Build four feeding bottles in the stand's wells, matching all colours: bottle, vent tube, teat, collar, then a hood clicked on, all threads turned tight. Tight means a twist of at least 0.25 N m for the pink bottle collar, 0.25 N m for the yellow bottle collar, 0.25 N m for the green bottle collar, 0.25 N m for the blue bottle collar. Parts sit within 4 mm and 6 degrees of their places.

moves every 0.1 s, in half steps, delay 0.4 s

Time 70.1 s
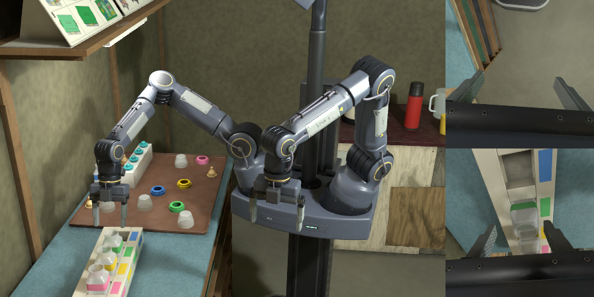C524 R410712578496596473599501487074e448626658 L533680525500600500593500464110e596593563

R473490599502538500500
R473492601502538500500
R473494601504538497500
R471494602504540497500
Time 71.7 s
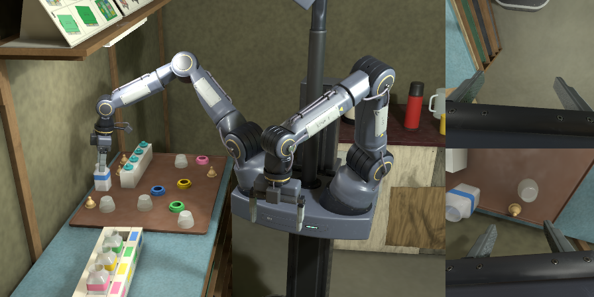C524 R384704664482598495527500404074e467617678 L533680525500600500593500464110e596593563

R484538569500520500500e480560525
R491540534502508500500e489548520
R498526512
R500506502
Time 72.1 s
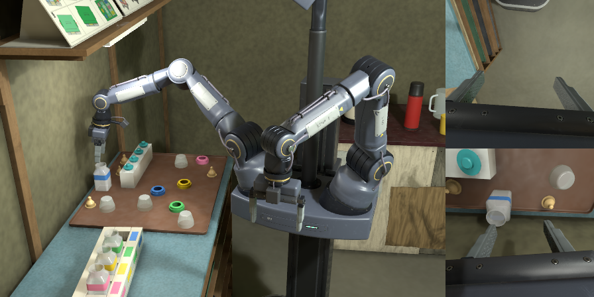C524 R379705683483599500502500400074e463625683 L533680525500600500593500464110e596593563

R502498500500500502500
hold
hold
hold
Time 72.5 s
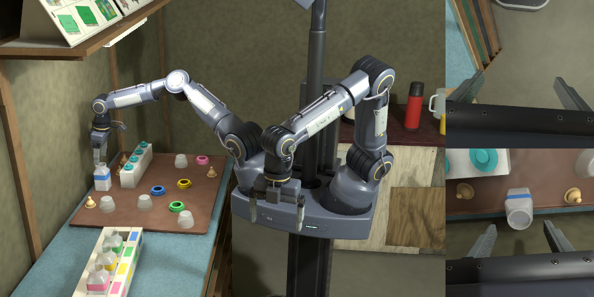C524 R375714696485599502490500401074e460635687 L533680526500600500593500464110e596593563

hold
hold
R502498500
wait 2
R502498500
hold
R502510500
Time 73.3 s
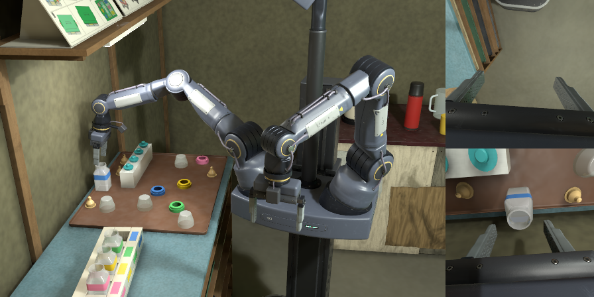C524 R375714696484599502490500401074e460635687 L533680525500600500593500464110e596593563

R502530502500502500500
R502554502
R502576500500502500500
R502576500
R502554500
R504530501
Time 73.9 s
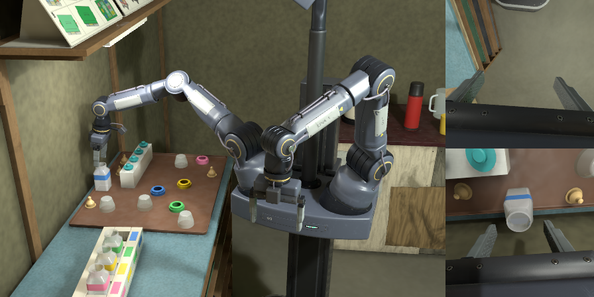C524 R375717696484599502489500401074e460637688 L533680525500600500593500464110e596593563

R504510501
hold
hold
R502498500500500500477
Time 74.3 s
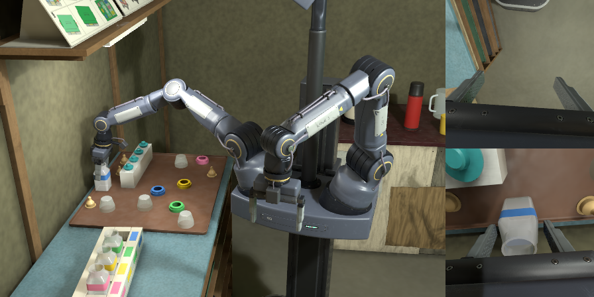C524 R375731696485599502488500401074e457644689 L532680526500600500593500464110e596593563

hold
hold
hold
hold
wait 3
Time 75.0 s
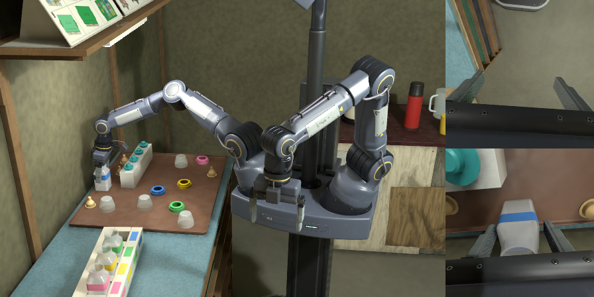C524 R375733696484599502489500401074e457645689 L533680525500600500593500464110e596593563

R502496502500500500496
R502494502
R502480500
R503460495
R511446478498492500500
R519442451498478500500
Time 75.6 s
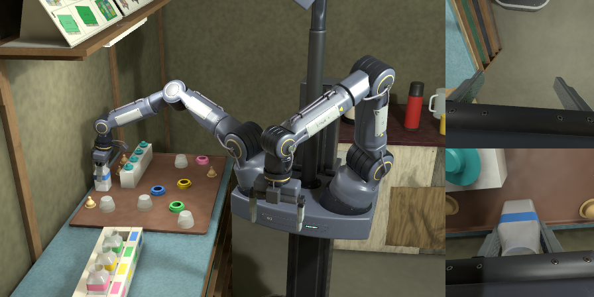C524 R375733696485599502488500401054e457645689 L533680525500600500593500464110e596593563

R526450431500468500500
R529464425500466500500
R529474423500464500500
R529480425500462500500
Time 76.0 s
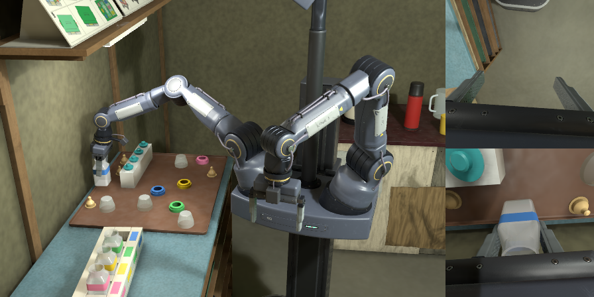C524 R377725692484599501493500400054e459640689 L533680526500600500593500464110e596593563

R530480421500462500500
R531484423500464500500
R531486425500464500500e504478485
R531488425500462500500e500482484
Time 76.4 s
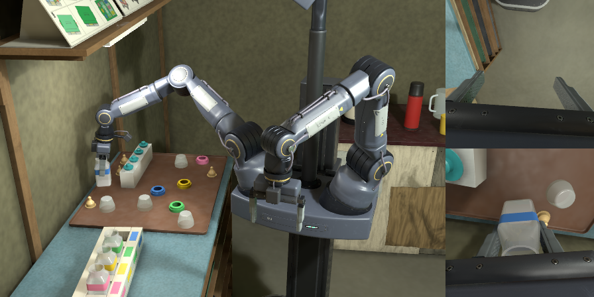C524 R382718676484599497519500402054e463631687 L533680525500600500593500464110e596593563

R531490423498462500500e498486486
R530490421498462500500e496490486
R531490423500464500500
R531490423500464500500
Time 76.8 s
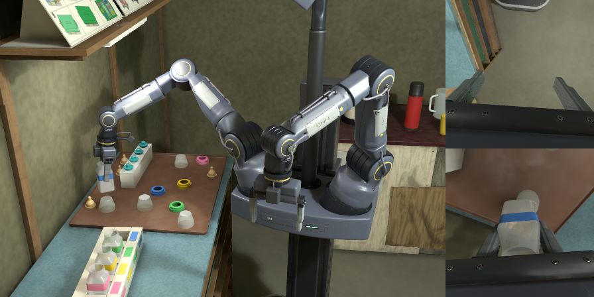C524 R388715659486599494545501411054e465625685 L533680525500600500593500464110e595593563

R531490425500464498500
R533490422500462498500
R531490423500462500500
R531490423498462500500
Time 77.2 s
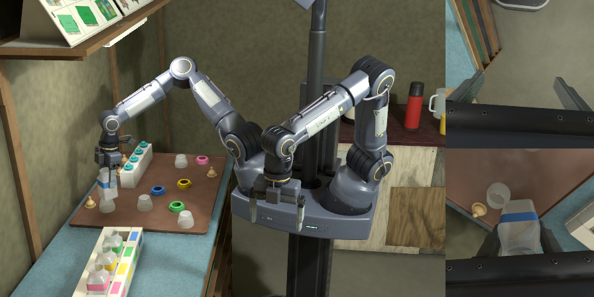C524 R394713644487599490566501425054e465622681 L533680525500600500593500464110e595593563

R533490422498462500500
R533490422500464500500
R531490423500464500500
R531492425500464500500
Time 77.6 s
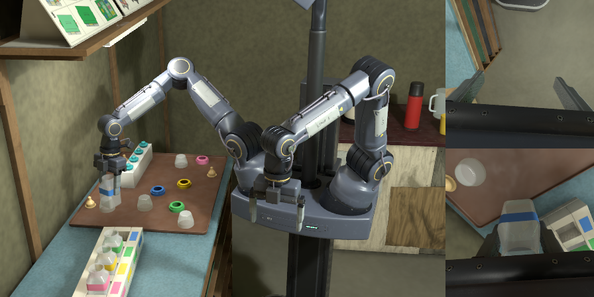C524 R401711625492599487586500449054e462621678 L533680525500600500593500464110e596593563

R532496420498464500500
R534504418498466500500
R530516429500474500500
R518530459500488502500
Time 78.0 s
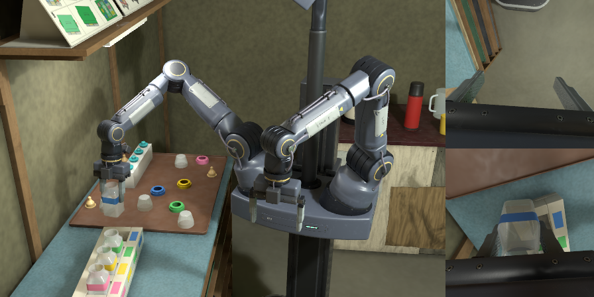C524 R407710608496599485597500475054e458623673 L533680525500600500593500464110e596593563

R509528480
R505512495
R504500501500500500500
hold
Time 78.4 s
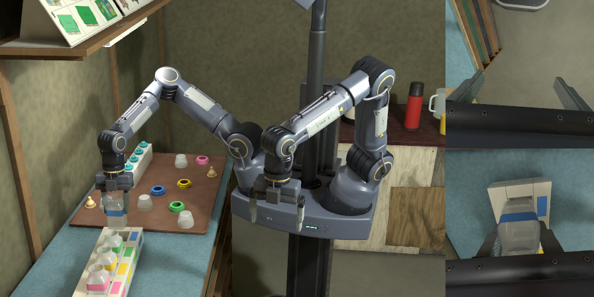C524 R413711594499599484600500495054e451627666 L533680525500600500593500464110e596593563

hold
hold
hold
hold
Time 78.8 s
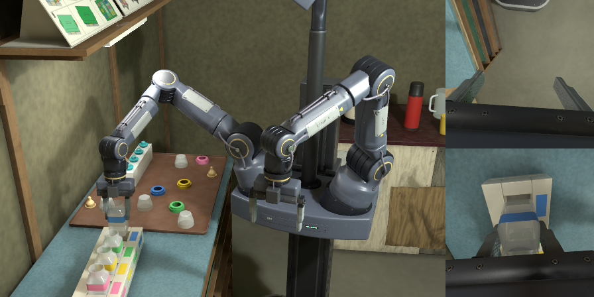C524 R414716591499599484600501497054e449629665 L533680525500600500593500464110e596593563

hold
R501506504
R501516504
R502520502
R502522500
R502534502
R502544502500500500500
R502542502
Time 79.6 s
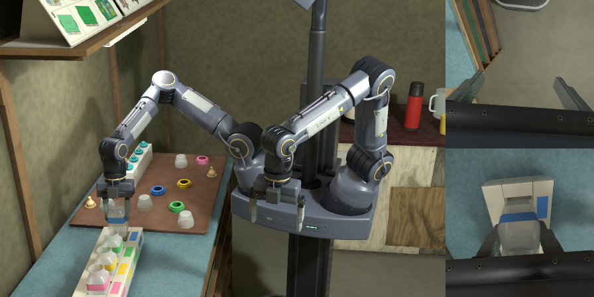C524 R413717591499599484600501497054e448630665 L533680525500600500593500464110e596593563

R502532502
R502516502
hold
hold
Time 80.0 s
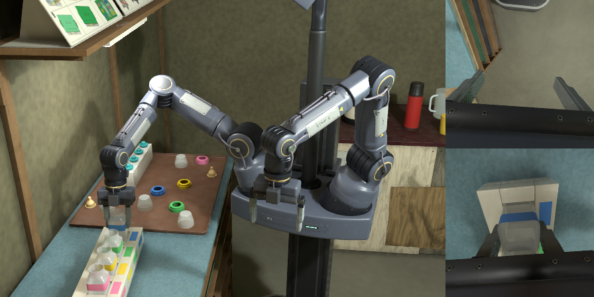C524 R413725591499599484600500497054e446634664 L533680525500600500593500464110e596593563

R502498502500500500520
hold
hold
hold
hold
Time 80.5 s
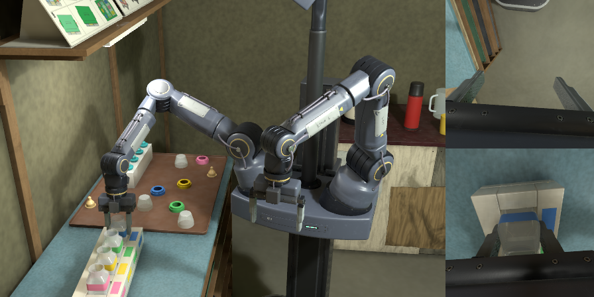C524 R413730591499599484600500497054e445637664 L533680525500600500593500464110e596593563

hold
R502492502
R502472502
R502446502
R503418508500502500500
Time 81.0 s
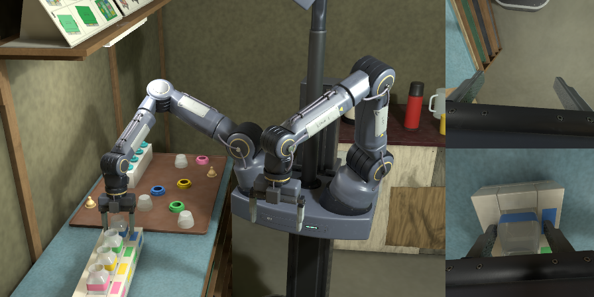C524 R413730591499599484600500497074e445637664 L533680525500600500593500464110e596593563

R503400520500506500462
R499406549500514500500
R498426579500518500500e562440537
R497454602500522500500
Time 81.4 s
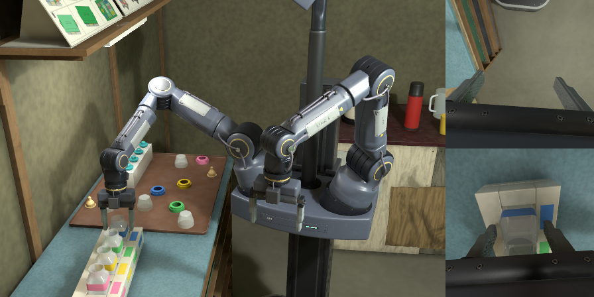C524 R413726591499599484600500497074e446634665 L532680525500600500593500464110e596593563

R497474612500524500500
R495492614500524498500
R495500614500522498500
R495504616500522500500
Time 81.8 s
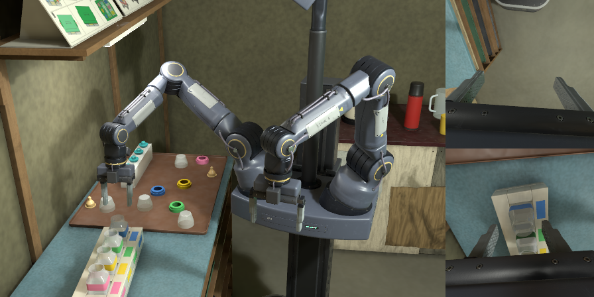C524 R413707599498599484599500490068e457621671 L533680525500600500593500464110e596593563

R497504616500524500500
R497506616500524500500
R497506612500522500500
R495506616502524502500
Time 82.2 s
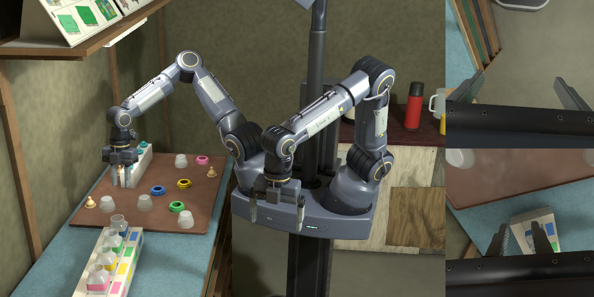C524 R411703625496599485596500471036e470616681 L533680525500600500593500464110e595593563

R495504612502524500500
R495504616500524500500
R497506616500522500500
R497506616502524500500
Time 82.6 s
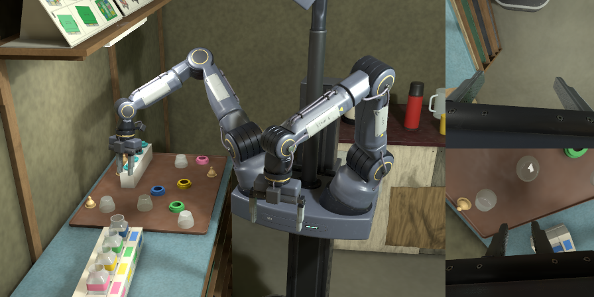C524 R410704650493599485589499454036e480616689 L533680525500600500593500464110e595593563

R495504614502524500500
R497506614500524500500
R497506614500522502500
R496506618502524502500
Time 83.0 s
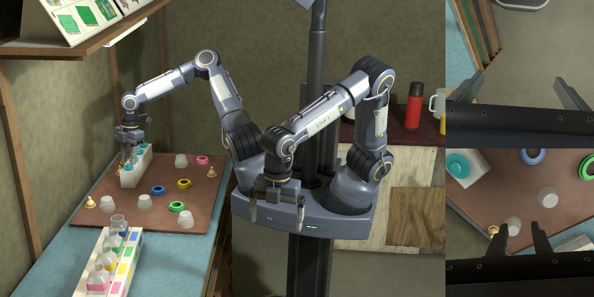C524 R409705672491599487581500441036e486619696 L533680525500600500593500464110e595593563

R495504614502524500500
R495506614500524500500
R497508612500522500500
R496514610502518500500
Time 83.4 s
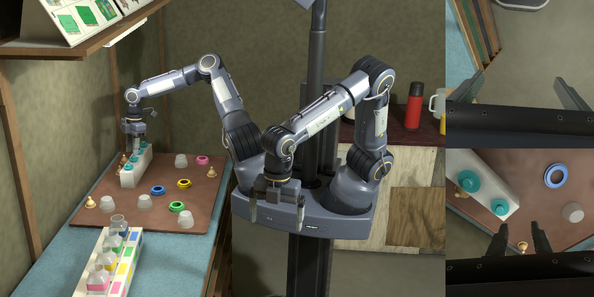C524 R408707696489599489569499428036e489625701 L533680526500600500593500464110e595593563

R496520606502516502500
R498530577500510502500
R501534544500506500500
R500522516502502500500
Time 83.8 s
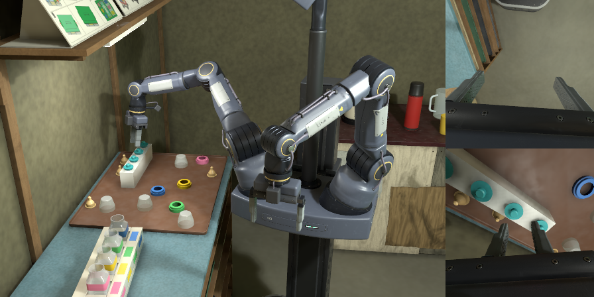C524 R406709724487599491554499416036e487634705 L533680526500600500593500464110e595593563

hold
hold
hold
hold
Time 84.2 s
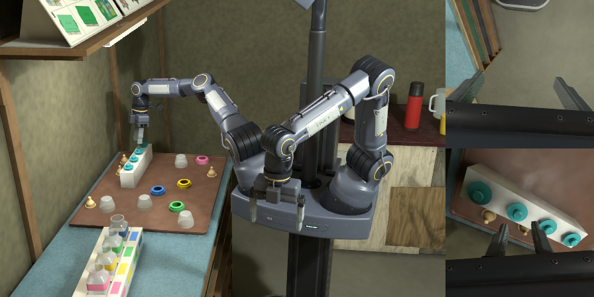C524 R406715741486599492547499412036e481645707 L533680526500600500593500464110e596593563

hold
hold
R500498498
hold
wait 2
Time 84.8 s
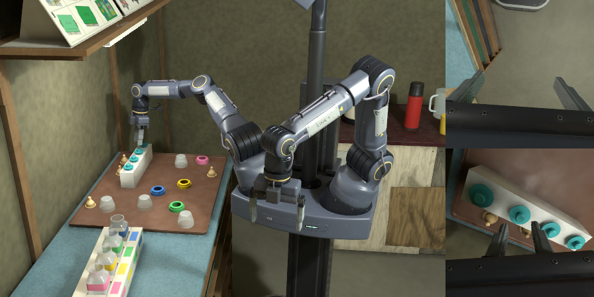C524 R405716741486599493547500412036e481646707 L533680526500600500593500464110e596593563

R504516499
R504534497
R502540498
R502532500
R502518500
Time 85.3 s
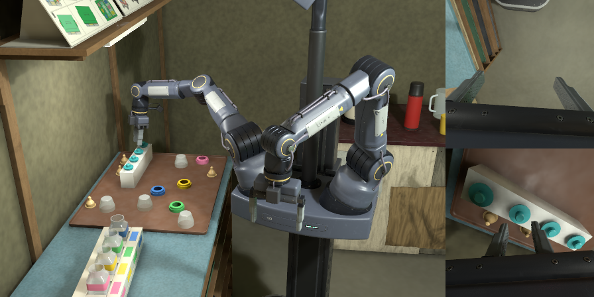C524 R405716741486599493547500412036e481646707 L533680526500600500593500464110e596593563

hold
hold
hold
R502498500500500500479
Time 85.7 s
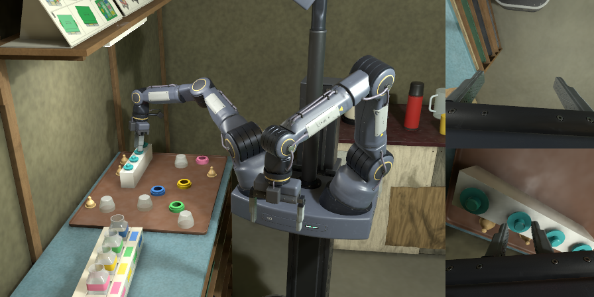C524 R405724741486599493547500412036e481649708 L533680526500600500593500464110e596593563

hold
R502498500
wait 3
R502496500
R502494500500500502497
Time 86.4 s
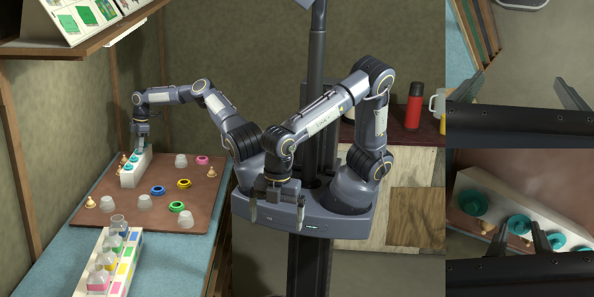C524 R405724741486599493547500412035e481650708 L533680526500600500593500464110e596593563

R502480500
R502458500500500500500
R502430500
R502406500
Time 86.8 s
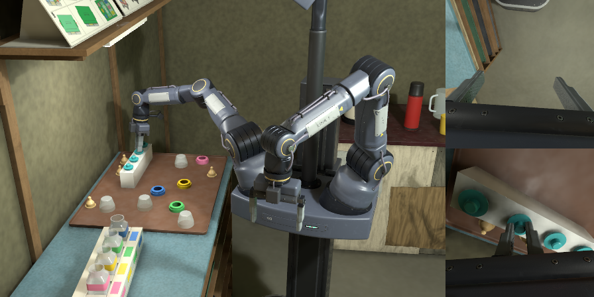C524 R405724741486599493547500412017e481650708 L533680526500600500593500464110e596593563

R510400486
R524410460
R539432435
R548452416e565412478
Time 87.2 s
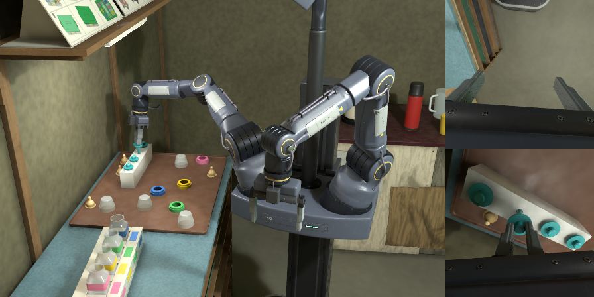C524 R405713741486599493547500412017e481646708 L533680526500600500593500464110e596593563

R553472407e562416470
R556480401
R556486401
R558490400
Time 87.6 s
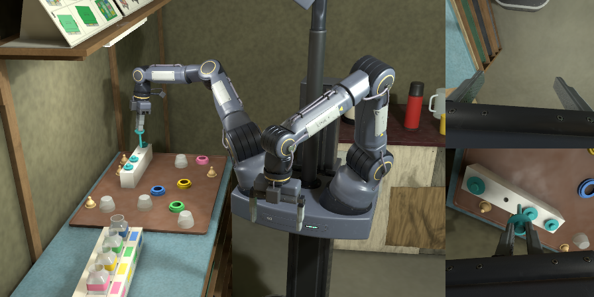C524 R411696731486599493547501412017e489631705 L533680526500600500593500464110e596593563

R558494400
R556494401
R554494403
R556496403
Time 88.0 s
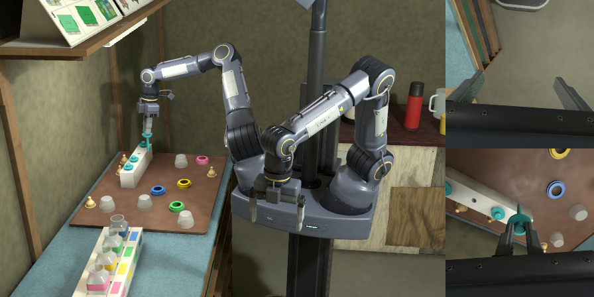C524 R422692710486599493547501412017e502613697 L533680526500600500593500464110e595593563

R558496400
R557494398
R553494399
R550494399
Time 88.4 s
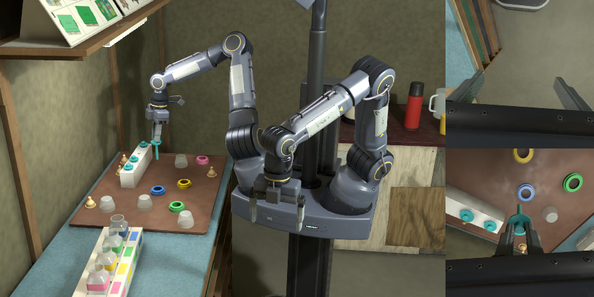C524 R433691692486599493547501412017e512601686 L533680526500600500593500464110e595593563

R545492396
R543492394
R538492391e516500496
R531492394
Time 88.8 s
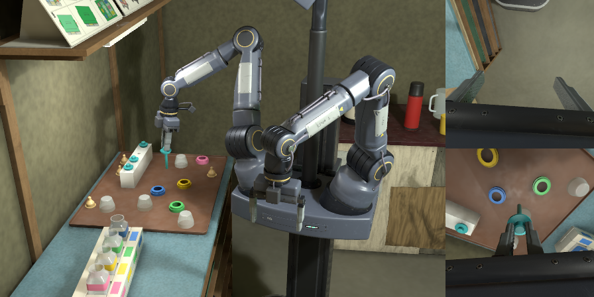C524 R446691668486599494547501412017e521594676 L533680525500600500593500464110e595593563

R524492393
R518494390
R511494387
R505492386
